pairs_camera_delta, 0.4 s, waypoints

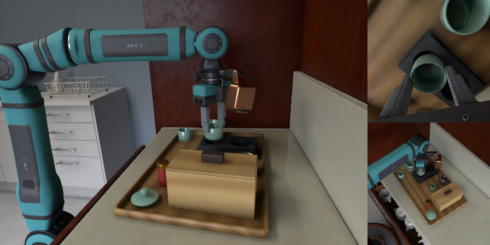R 87 7 706, 6 95 30, 77 -24 59, 51. Camera 311, -6 -95 -30

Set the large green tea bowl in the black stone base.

position x=+0 y=+6 z=+2 rotation rx=+0.0 ry=+0.7 rz=+0.2 grip=-5
